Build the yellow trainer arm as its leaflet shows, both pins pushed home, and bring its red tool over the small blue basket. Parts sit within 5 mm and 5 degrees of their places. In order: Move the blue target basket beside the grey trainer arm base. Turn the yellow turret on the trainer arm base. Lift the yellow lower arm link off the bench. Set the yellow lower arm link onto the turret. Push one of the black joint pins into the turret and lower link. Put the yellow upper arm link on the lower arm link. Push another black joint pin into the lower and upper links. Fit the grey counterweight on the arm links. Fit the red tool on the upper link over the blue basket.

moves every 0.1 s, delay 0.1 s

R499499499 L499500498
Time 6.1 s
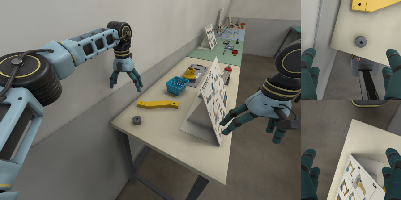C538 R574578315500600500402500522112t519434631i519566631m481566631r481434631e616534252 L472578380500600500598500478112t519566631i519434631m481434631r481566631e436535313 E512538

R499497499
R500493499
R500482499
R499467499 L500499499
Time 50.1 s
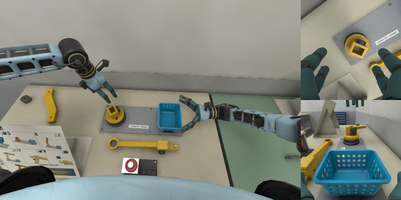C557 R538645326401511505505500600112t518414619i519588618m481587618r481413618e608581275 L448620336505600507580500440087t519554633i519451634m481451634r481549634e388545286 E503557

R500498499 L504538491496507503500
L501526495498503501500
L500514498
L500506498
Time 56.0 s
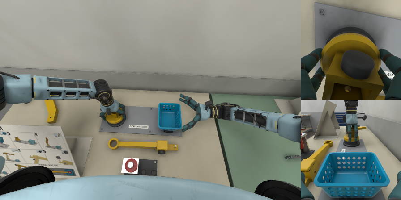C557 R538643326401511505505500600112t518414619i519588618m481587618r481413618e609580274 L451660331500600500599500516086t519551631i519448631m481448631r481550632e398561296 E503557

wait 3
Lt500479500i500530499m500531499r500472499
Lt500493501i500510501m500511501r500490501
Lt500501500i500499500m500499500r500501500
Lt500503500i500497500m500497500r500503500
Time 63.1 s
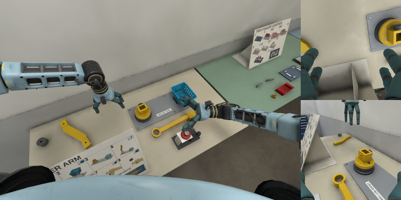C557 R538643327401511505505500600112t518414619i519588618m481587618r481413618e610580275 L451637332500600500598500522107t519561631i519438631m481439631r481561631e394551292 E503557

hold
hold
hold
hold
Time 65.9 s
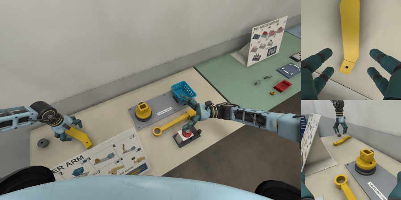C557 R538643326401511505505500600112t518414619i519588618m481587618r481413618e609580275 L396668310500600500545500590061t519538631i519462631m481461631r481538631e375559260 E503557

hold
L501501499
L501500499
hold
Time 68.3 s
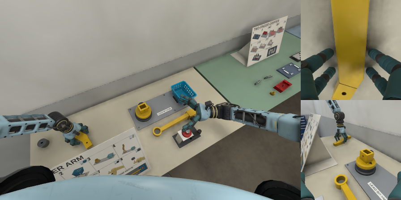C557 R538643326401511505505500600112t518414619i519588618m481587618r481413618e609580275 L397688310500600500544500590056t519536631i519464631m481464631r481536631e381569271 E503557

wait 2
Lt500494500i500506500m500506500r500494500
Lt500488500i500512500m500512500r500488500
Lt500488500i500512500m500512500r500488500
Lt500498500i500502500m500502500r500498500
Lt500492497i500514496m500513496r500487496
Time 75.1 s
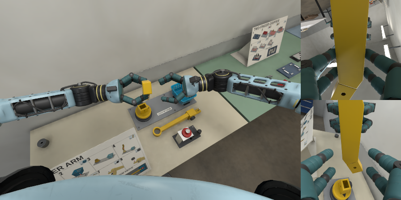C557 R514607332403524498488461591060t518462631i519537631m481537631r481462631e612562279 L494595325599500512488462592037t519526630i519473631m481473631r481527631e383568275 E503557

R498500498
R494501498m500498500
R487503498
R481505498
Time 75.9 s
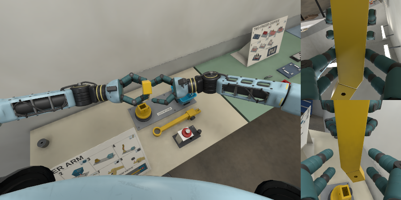C557 R502610332403524497488461591057t518463631i519536631m481536631r481464631e606565285 L494595325599500512488462592037t519526630i519473631m481473631r481527631e383568275 E503557

R483503497
R489502498
hold
hold
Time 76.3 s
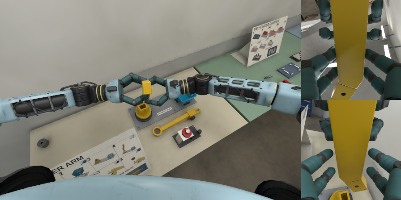C557 R497611332403524497488461591057t518463631i519536631m481536631r481464631e604567287 L494595325599500512488462592037t519526630i519473631m481473631r481527631e383568275 E503557

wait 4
R501499498
hold
hold
hold
Rt500507500i500493500m500493500r500507500
Rt500512500i500488500m500488500r500512500
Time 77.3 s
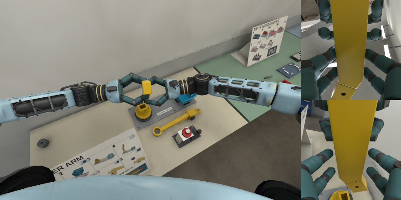C557 R497611332403524498488461591055t518465631i519535631m481535631r481465631e604567287 L494595325599500512488462592037t519526630i519473631m481473631r481527631e383568275 E503557

Rt500512500i500488500m500488500r500512500
Rt500505500i500496500m500496500r500505500
Rt500506498i500489497m500490497r500511497
Rt500515495i500475492m500476492r500524492
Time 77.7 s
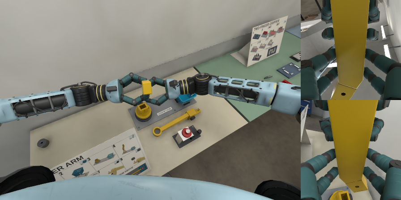C557 R497611332403524498488461591040t518472631i519529631m481528631r481471631e604567287 L494595325599500512488462592037t519526630i519473631m481473631r481527631e383568275 E503557

Rt500523492i500464485m500465485r500535485
Rt500522492
hold
Rm500467486
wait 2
Lt500486496i500525491m500525491r500476492
Lt500496499i500508498m500507498r500493498
Lt500501500i500499500m500499500r500501500
Lt500503500i500497500m500497500r500503500
Lt500505500i500495500m500495500r500505500
Lt500509500i500491500m500491500r500509500
Li500493500
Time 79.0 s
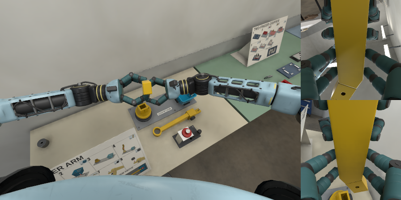C557 R497611332403524498488461591038t518474630i519527631m481527631r481473631e604567287 L494595325599500512488462592046t519531630i519468631m481469631r481531631e383568275 E503557

Li500496500m500495500r500505500
hold
hold
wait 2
L497500498
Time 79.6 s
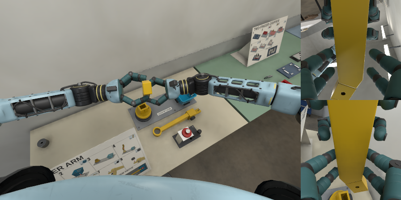C557 R497611332403524498488461591038t518474630i519527631m481527631r481473631e604567287 L494595325599500512488462592058t519537630i519463631m481463631r481537631e383568275 E503557

L491500497
L478500495
L466499494
L456499493
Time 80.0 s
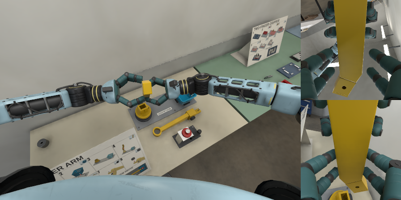C557 R497611332403524498488461591038t518474630i519527631m481527631r481473631e603567287 L487595324599500513488462592058t519537630i519463631m481463631r481537631e380565270 E503557

R500499498500501500500 L452499492
R500499500498504501500 L457500493
R499499502496509503500 L467499494
R496501507492518507500 L481499497
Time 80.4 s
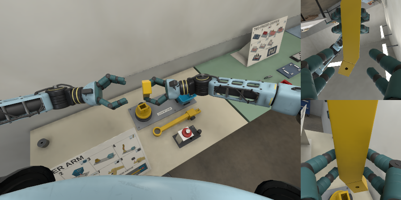C557 R497611332403523502493463593038t518474630i519527631m481527631r481473631e605568286 L472595322599500513488462592058t519537630i519463631m481463631r481537631e376560261 E503557

R494503512487528510500 L492499498
R493508516481536513500
R492513517477539515500
R494521517474540516500
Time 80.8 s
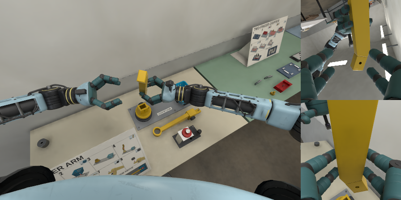C557 R493613339407513535533484593038t518474630i519527631m481527631r481473631e605583278 L470595322599500512488462592058t519537630i519463631m481463631r481537631e375560260 E503557

R496527516472540517500
R499535515471540516500
R502541513472539515500 L500500499
R504545509477533511500
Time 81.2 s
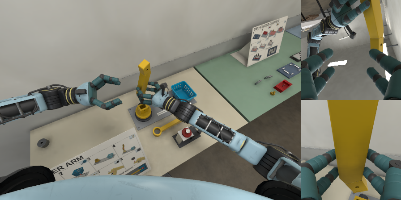C557 R491622345426514566568519571037t518474630i519528631m481527631r481473631e593606262 L470595322599500512488462592058t519537630i519463631m481463631r481537631e375560260 E503557

R505545505482526508500
R503537501489516505500e454513469
R502527500495509502500
R502515499
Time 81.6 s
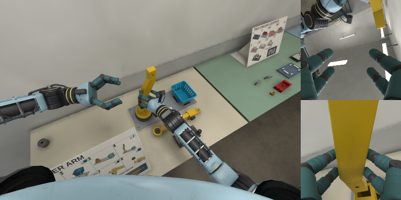C557 R493637348445523580581538544037t518474630i519528631m481527631r481473631e570620243 L470595323599500512488462592058t519537630i519463631m481463631r481537631e376560260 E503557

R502507499
L501499498
R501500498500500500500
hold
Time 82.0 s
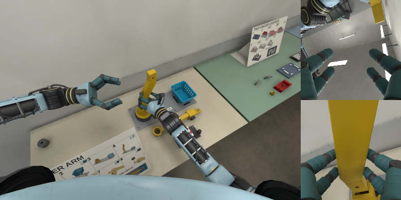C557 R493640348447524581582538542037t518474630i519528631m481527631r481473631e567620241 L470595322599500512488462592058t519537630i519463631m481463631r481537631e376560260 E503557

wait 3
R501498499t500520493i500465484
R501499499
R500501499
R500503499500501500500
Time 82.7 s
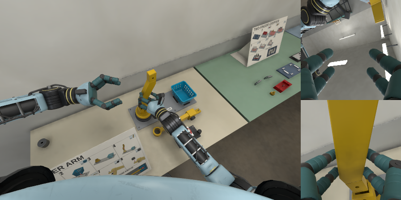C557 R493641348447524581582538542037t518474630i519527631m481527631r481473631e567620241 L470595322599500512488462592058t519537630i519463631m481463631r481537631e376560260 E503557

R501503499
R501503498
R501504498
R501505498
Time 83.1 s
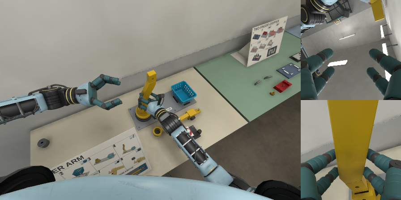C557 R493642348448524582582538542037t518474630i519527631m481527631r481473631e566620240 L470595322599500512488462592058t519537630i519463631m481463631r481537631e376560260 E503557

R501505498
R501505499
R501506499
R501505499
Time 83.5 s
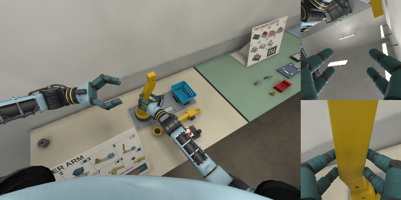C557 R493644348448524582582538542037t518474630i519527631m481527631r481473631e565621240 L470595322599500512488462592058t519537630i519463631m481463631r481537631e376560260 E503557

R501505499
R501505499
R501505499
R501505499
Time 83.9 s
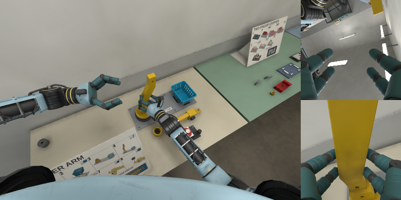C557 R493647348448524582582538541037t518474630i519527631m481527631r481473631e565621240 L470595322599500512488462592058t519537630i519463631m481463631r481537631e376560260 E503557

R501506499
R501506499
R501505499
R501505499
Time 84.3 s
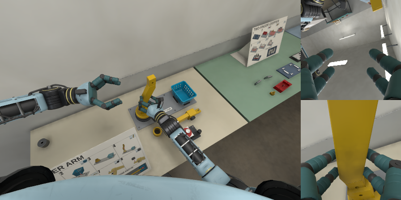C557 R493649348448524582582538542037t518474630i519527631m481527631r481473631e564621240 L470595322599500512488462592058t519537630i519463631m481463631r481537631e376560260 E503557

R501505499
R501505499
R501505499
R501505499
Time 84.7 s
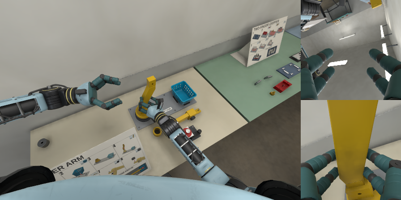C557 R493651348448524582582539542037t518474630i519527631m481527631r481473631e563621241 L470595322599500512488462592058t519537630i519463631m481463631r481537631e376560260 E503557

R501506499
R501505499
R501504499
R501503499
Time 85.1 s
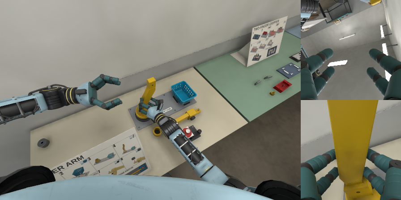C557 R493653348448524582582539541037t518474630i519527631m481527631r481473631e563621241 L470595322599500512488462592058t519537630i519463631m481463631r481537631e376560260 E503557

hold
R501500499
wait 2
Rt500510498i500481495m500482495r500518495
Rt499500500i500499500m500501500r500501500
Rt500498500i500502500m500502500r500498500
Rt500496500i500504500m500504500r500496500
Rt501492500i500508500m500508500r500492500
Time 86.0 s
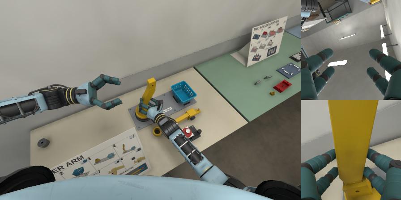C557 R493654348448524582582539541042t518472630i519530631m481529631r481471631e563621241 L470595322599500512488462592058t519537630i519463631m481463631r481537631e376560260 E503557

Rt500491501i500508500m500509500r500492500
Rt500494501i500505500m500506500r500494500
hold
hold
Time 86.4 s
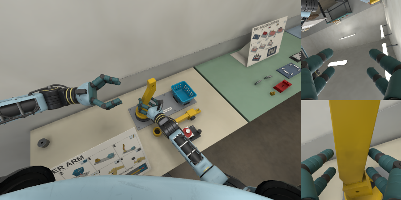C557 R493654348448524582582538542057t518463631i519537631m481536631r481464631e563621241 L470595322599500512488462592058t519537630i519463631m481463631r481537631e376560260 E503557

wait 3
R502499496
R505498492
R511495484
R517493475
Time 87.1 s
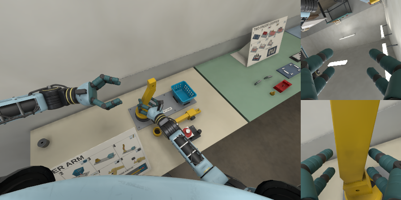C557 R494654346448524582582538541058t518463631i519537631m481537631r481463631e564621238 L470595322599500512488462592058t519537630i519463631m481463631r481537631e376560260 E503557

R523490467499500501500
R527487462497500500500
R534484461491500499500
R541482464484500498500e557482483
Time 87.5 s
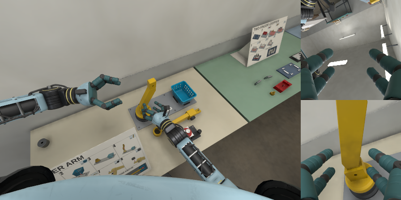C557 R502650335448527581583539540058t518463631i519537631m481537631r481463631e575618227 L470595322599500512488462592058t519537630i519463631m481463631r481537631e376560260 E503557

R552480472474500496500e572473504
R560480480465500495500
R567481487459501493500
R570485491456502491500
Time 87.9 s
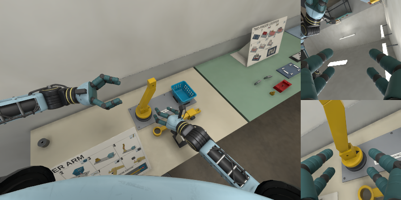C557 R521644326450555567585547525058t518463631i519537631m481537631r481463631e601607232 L470595323599500512488462592058t519537630i519463631m481463631r481537631e376560261 E503557

R572489494456504488500
R573494495456506486500
R571501494457507485500
R569508494457508483500
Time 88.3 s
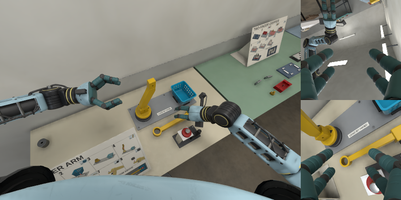C557 R547642322464588531592539496058t518463631i519537631m481537631r481463631e612595245 L469595322599500513488462592058t519537630i519463631m481463631r481537631e375560260 E503557

R561520494459509482500
R550529495463509482500
R534536495472506484500
R520537496481504488500
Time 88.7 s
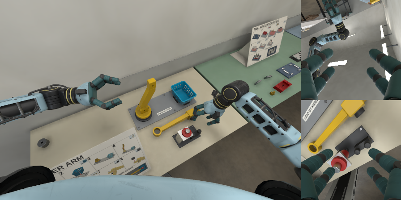C557 R568651319484598488595513473058t518463631i519537631m481537631r481463631e608596258 L469595322599500513488462592058t519537630i519463631m481463631r481537631e375560260 E503557

R510530497490502492500
R504521498
R501512498
R500506499
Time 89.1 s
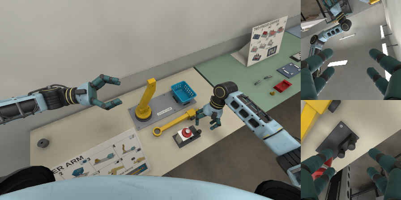C557 R572660318491596475595501469058t518463631i519537631m481537631r481463631e604598261 L470595322599500513488462592058t519537630i519463631m481463631r481537631e375560260 E503557

R500502499500500500500
hold
hold
R501502500t500506500i500495500m500495500r500505500
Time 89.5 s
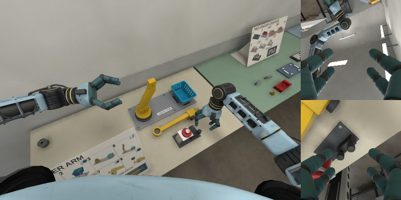C557 R572662318492596475595500470058t518463631i519537631m481537631r481463631e604599261 L470595322599500512488462592058t519537630i519463631m481463631r481537631e375560260 E503557

R501505500t500510500
R501511500t500505500i500495500m500495500r500505500
R500518500t500505500i500495500m500495500r500505500
R500525499i500495500m500495500r500505500
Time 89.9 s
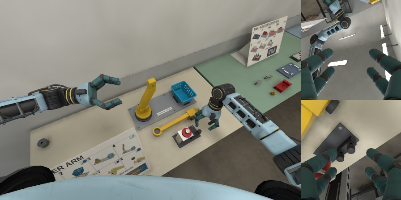C557 R572664319492596475595500470046t518470631i519533631m481533631r481467631e603599261 L470595322599500512488462592058t519537630i519463631m481463631r481537631e375560260 E503557

R500529499501500499500i500495500m500495500r500505500
R501528499t500506499i500492499m500493499r500507499
R501525499t500501500i500498500m500498500r500502500
R501518499
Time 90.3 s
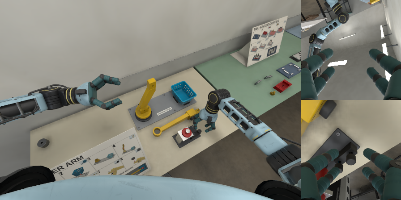C557 R572675319492596475595500469035t518475631i519526631m481526631r481473631e599602262 L470595322599500512488462592058t519537630i519463631m481463631r481537631e375560260 E503557

R500512499
R500506499
hold
hold
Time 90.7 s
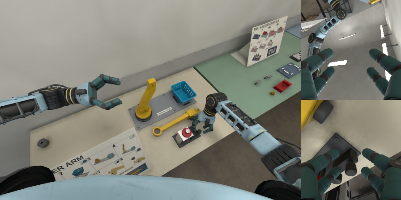C557 R572679319492597475595500469037t518474631i519526631m481527631r481473631e598603262 L470595322599500512488462592058t519537630i519463631m481463631r481537631e375560260 E503557

hold
Rt500491500i500509500m500491500r500509500
Rt500482499i500515500m500487498r500513498
Rt500484500i500515500m500484496r500516496
Ri500512500m500485495r500515495
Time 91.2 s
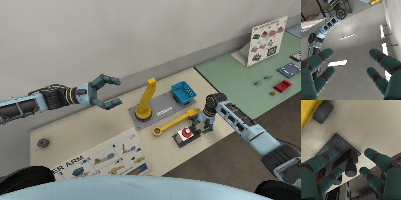C557 R572679319492597475595500469058t518462631i519536631m481518630r481481630e598603262 L470595322599500512488462592058t519537630i519463631m481463631r481537631e375560260 E503557

Rm500485494r500515494
Rm500485494
hold
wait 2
R500496499
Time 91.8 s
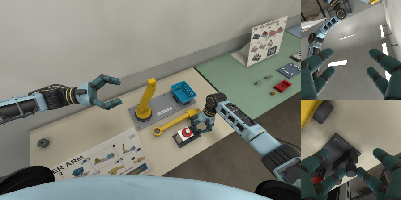C557 R572679319492597476595500469072t518456632i519544631m481516629r481484629e598603262 L470595322599500512488462592058t519537630i519463631m481463631r481537631e375560260 E503557

R500491499
R500480499e509493500
R500469499500500501500
R498458500503499503500
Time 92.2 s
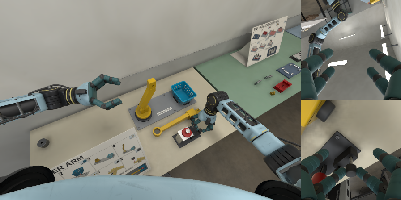C557 R572674319493597476595500469072t518456632i519544631m481516629r481484629e599602262 L470595322599500512488462592058t519537630i519463631m481463631r481537631e375560260 E503557

R493451503508498505500
R481449508516495509500
R467453514524492513500
R452464519530490516500
